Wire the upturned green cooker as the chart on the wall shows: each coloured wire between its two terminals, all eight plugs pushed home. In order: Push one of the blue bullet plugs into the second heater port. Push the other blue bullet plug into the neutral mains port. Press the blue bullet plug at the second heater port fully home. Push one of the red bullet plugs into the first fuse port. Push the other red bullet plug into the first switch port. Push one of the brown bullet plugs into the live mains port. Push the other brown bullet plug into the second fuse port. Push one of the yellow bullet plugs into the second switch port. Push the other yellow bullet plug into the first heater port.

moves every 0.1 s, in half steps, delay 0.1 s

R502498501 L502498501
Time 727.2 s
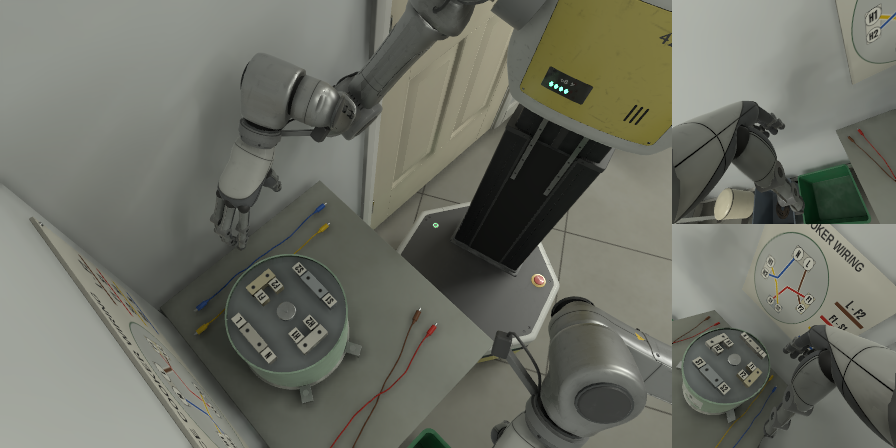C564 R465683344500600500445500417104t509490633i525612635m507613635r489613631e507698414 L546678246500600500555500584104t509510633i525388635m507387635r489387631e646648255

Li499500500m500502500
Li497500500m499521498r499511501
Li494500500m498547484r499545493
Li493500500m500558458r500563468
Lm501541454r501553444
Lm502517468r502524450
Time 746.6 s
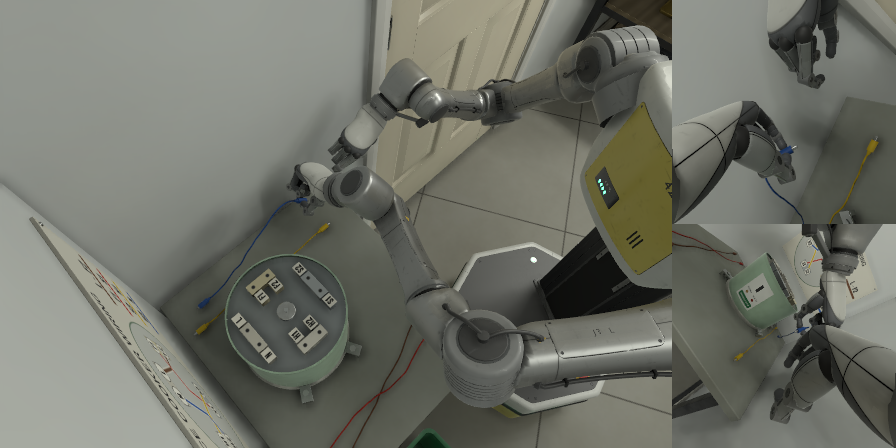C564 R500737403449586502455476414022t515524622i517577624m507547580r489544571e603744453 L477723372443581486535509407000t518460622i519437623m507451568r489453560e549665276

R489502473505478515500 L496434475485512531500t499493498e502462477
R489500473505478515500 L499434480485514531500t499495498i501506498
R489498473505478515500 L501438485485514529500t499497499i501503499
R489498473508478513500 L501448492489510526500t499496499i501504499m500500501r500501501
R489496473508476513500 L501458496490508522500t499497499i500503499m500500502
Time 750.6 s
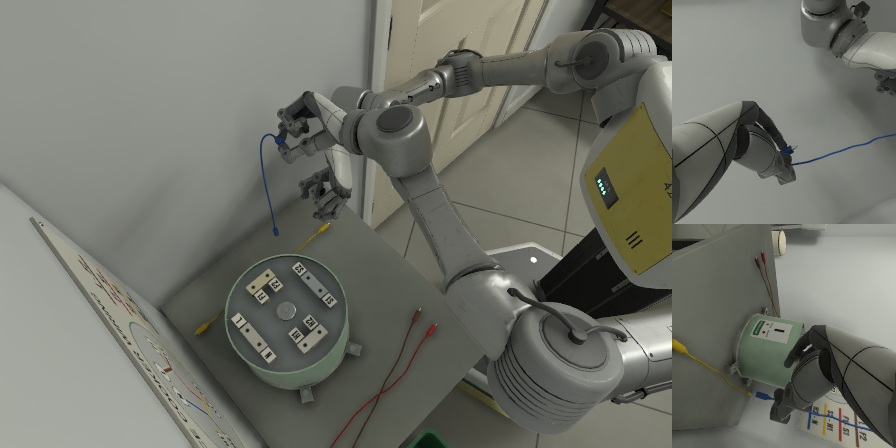C564 R483730373425554461546500411022t515524622i517577624m507547580r489544571e576726461 L475665367414549486516500401000t518461622i519437623m507453572r489455564e555627269

Lt499497499
Lt499497499
Lt499497499
Lt499497499
Lt499497499
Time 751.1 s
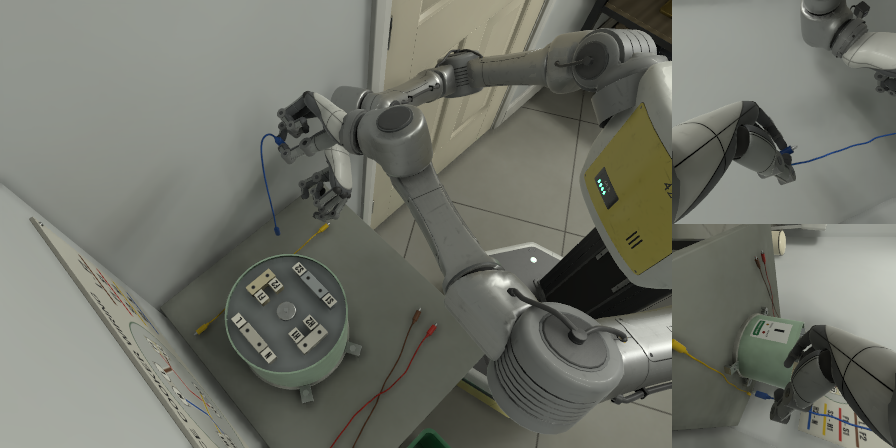C564 R483730373425554461546500411022t515524622i517577624m507547580r489544571e576726461 L475665367414549486516500401000t518461622i519437623m507453572r489455564e555627269

Lt499497499
Lt499497499
Lt499497499
Lt499497499
Lt499497499
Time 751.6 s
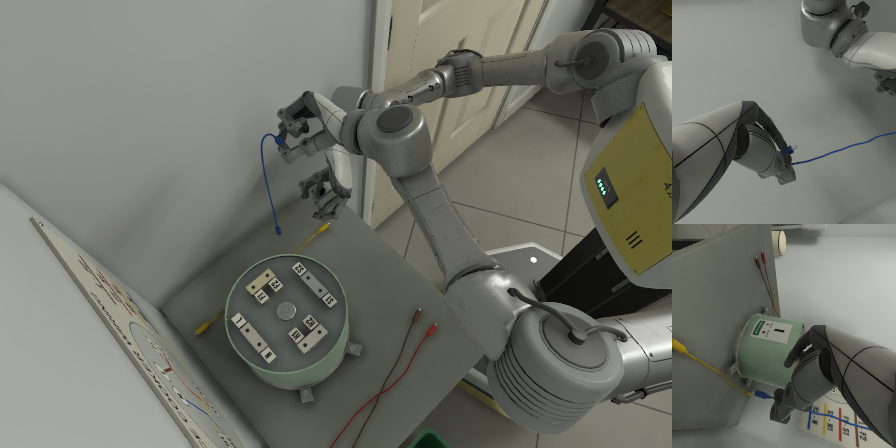C564 R483730373425554461546500411022t515524622i517577624m507547580r489544571e576726461 L475665367414549486516500401000t518461622i519437623m507453572r489455564e555627269

Lt499497499
Lt499497499
R499500497 Lt499497499
R486510491 Lt499497499
R472524483 Lt499497499
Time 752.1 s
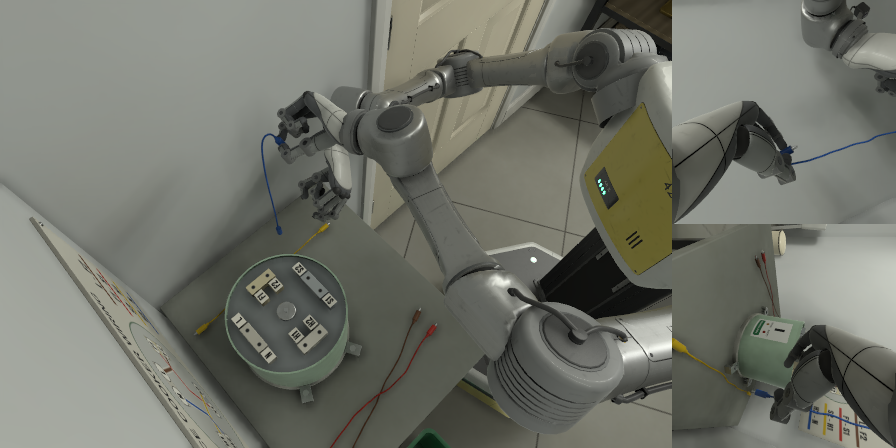C564 R481731372425554461546500411022t515524622i517577624m507547580r489544571e575726460 L475665367414549486516500401000t518461622i519437623m507453572r489455564e555627269

R456540475 Lt499497499
R447546470 Lt499497499
R452536474 Lt499497499
R463522480 Lt499497499
R476508485e479500469 Lt499497499
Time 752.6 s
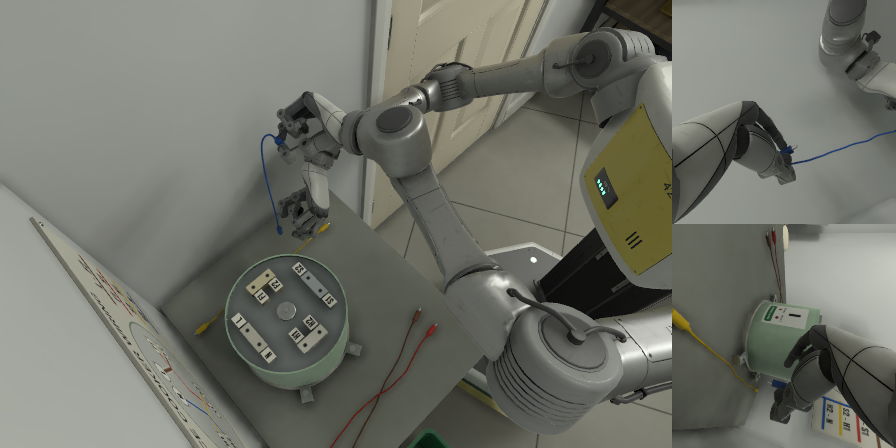C564 R468742365425554461546500411022t515524622i517577624m507547580r489544571e567727450 L475665367414549486516500401000t518461622i519437623m507453572r489455564e555627269

R486500491 Lt499497499
Lt499497499
Lt499497499
Lt499497499
R503498499 Lt499497499
R501498498t500502500i500498500 Lt499497499
R494498494t501505500i500495500 Lt499497499
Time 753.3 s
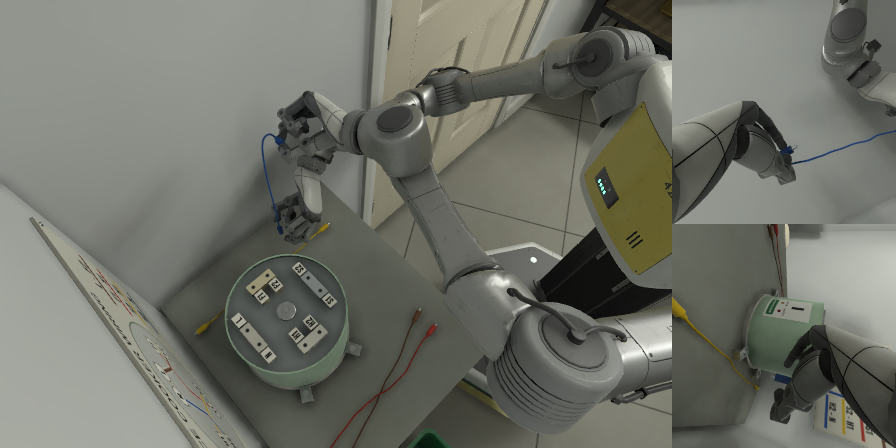C564 R467742365425554461546500411022t515524622i517577624m507547580r489544571e565727448 L475665367414549486516500401000t518461622i519437623m507453572r489455564e555627269

R488498491t501505500i500495500 Lt499497499
Rt501505500i501495500 Lt499497499
Rt501505500i501495500 Lt499497499
Rt501505500i501495500 Lt499497499
Rt501505500i500495500 Lt499497499
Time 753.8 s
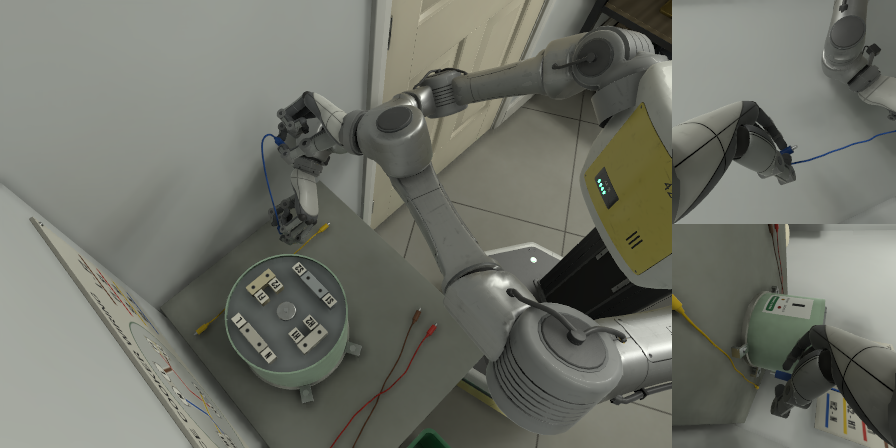C564 R465742364425554461546500411011t516531622i518570624m507547580r489544571e564727446 L475665367414549486516500401000t518461622i519437623m507453572r489455564e555627269

Rt501505500i500495500 Lt499497499
Rt501505500i500495500 Lt499497499
Rt501505500i501494500 Lt499497499
Rt501505500i501494500 Lt499497499
R503498499t500501500i500498499 Lt499497499
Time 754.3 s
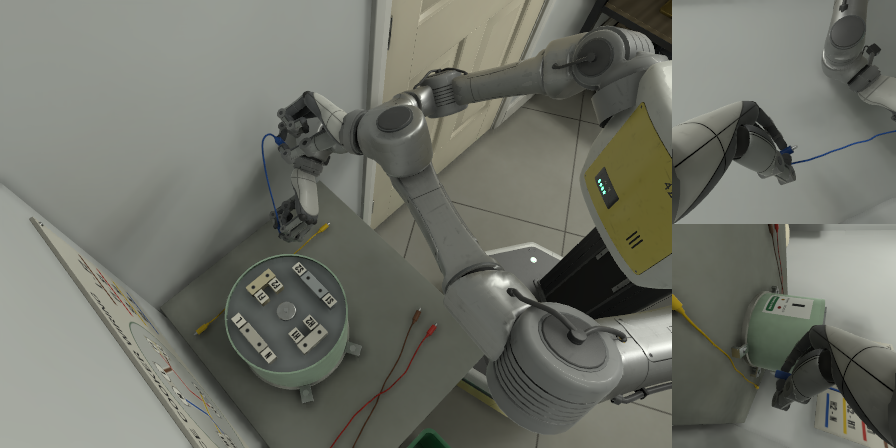C564 R465742364425554461546500411001t518538622i519563625m507547580r489544571e564727446 L475665367414549486516500401000t518461622i519437623m507453572r489455564e555627269

Rt502517493i503483490m500500498r500500498 Lt499497499
Rt504531484i506471479m500500496r500500497 Lt499497499
Rt505538477i508465472r500500497 Lt499497499
Rt505537478m500500497r500500497 Lt499497499
Rt504531482i507472478m500500497r500500497 Lt500497499
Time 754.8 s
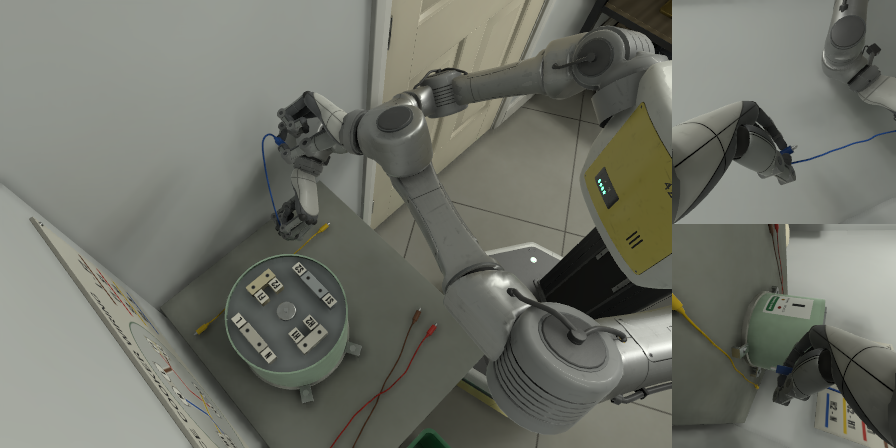C564 R465742364425554461546500411000t519546619i520555621m507547576r489544568e564727446 L475665367414549486516500401000t518459622i519439622m507453572r489455564e555627269

Rt504531482m500500497r500500497 Lt500497499i500502499
Rt499496503i499502503m500500505r500500505 Lt500500501i500500502m500500509r500502508
Rt500500502i500499502 Lt500498501i500502502
Rt500501502i500498501 Lt500498501i500503501
Rt499497500i499504500r500500501 Lt500497501i500505500
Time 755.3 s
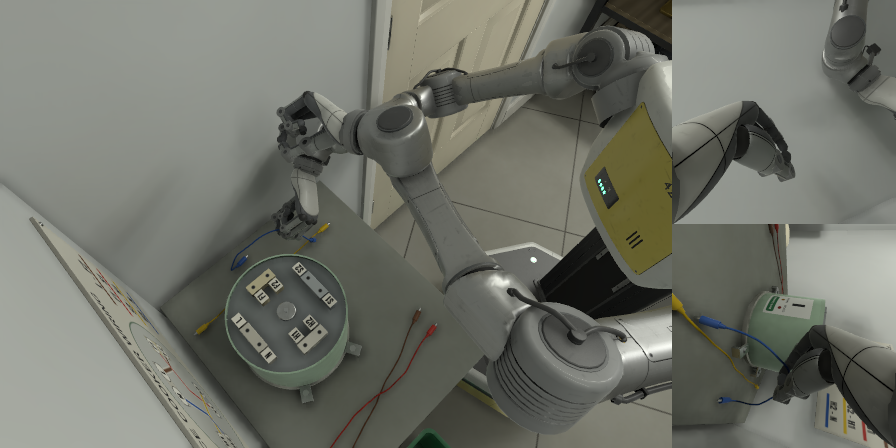C564 R465742364425554461546500411000t519544622i520557624m507547579r489544571e564727446 L475665367414549486516500401000t519457622i519440624m507453580r489457571e555627269

Rt499494500i499507500 Lt500498499i500503498m499500500r500500499
Rt499491499i499510499m500500501 Lt500494498i501506497m500500497r500500497
Rt498489500i498511500 Lt501496498i501504498
Rt498489500i498511500 Lm500500496r500500497
Rt498489500i498511500 Lt500497499m500500497r500499497
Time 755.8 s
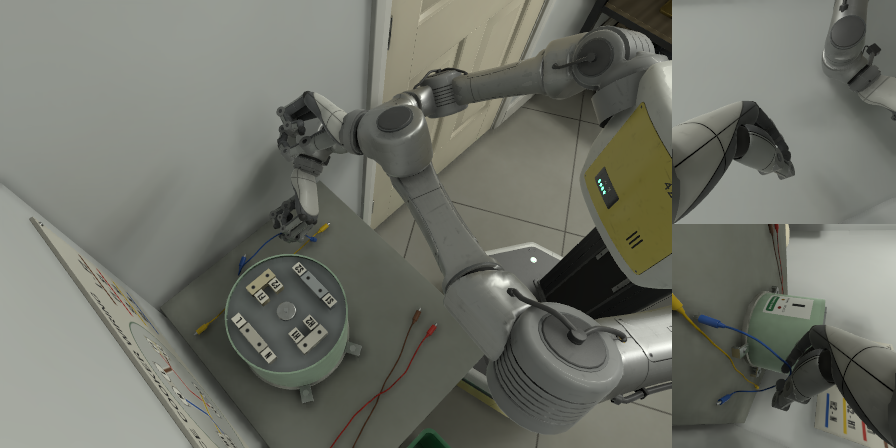C564 R465742364425554461546500411008t517533622i518569624m507547580r489544571e564727446 L475665367414549486516500401000t519455622i520443624m507453578r489457569e555627269

Ri499507500 Lm500500497
Lm500500498r500499498
Li500503499
Rt500499500 Lm500500499
Lt500498499
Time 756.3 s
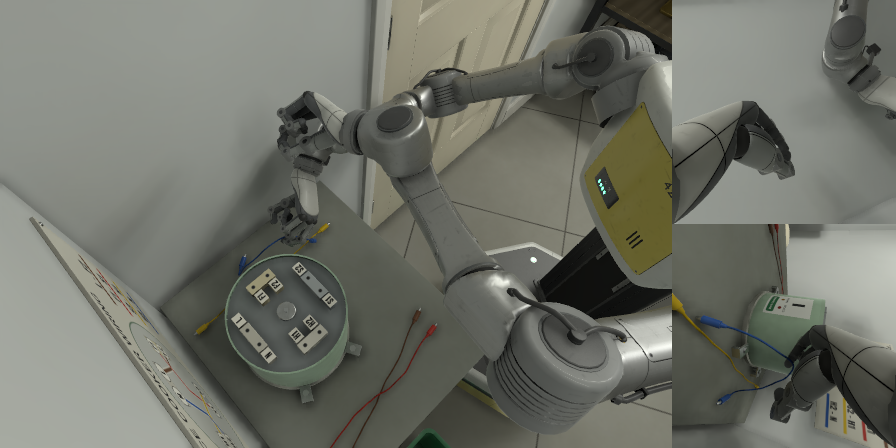C564 R465742364425554461546500411022t515524622i517577624m507547580r489544571e564727446 L475665367414549486516500401000t519455622i519442624m507453574r489455566e555627269

hold
R506496500
R519494507 Li501502498
R535488515
R549476522
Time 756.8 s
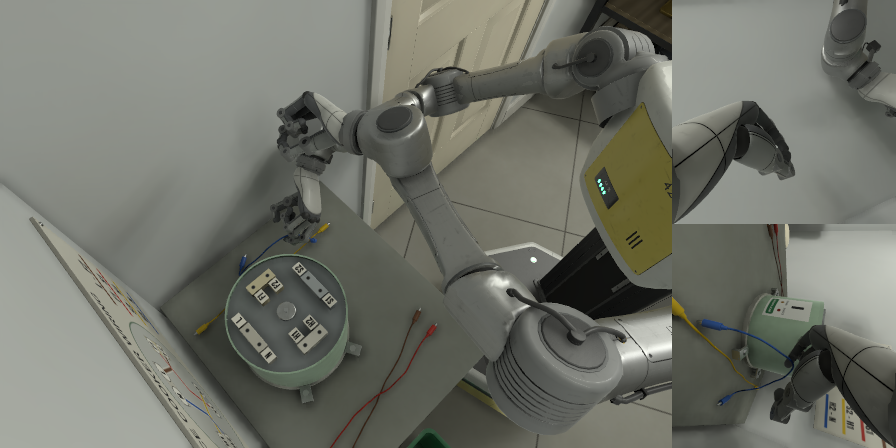C564 R468741366425554461546500411022t515524622i517577624m507547580r489544571e567727449 L475665367414549486516500401000t519455622i520443624m507452574r489455565e555627269

R556462527
R554460526
R546464519
R534472512
R523480508 Li500502499
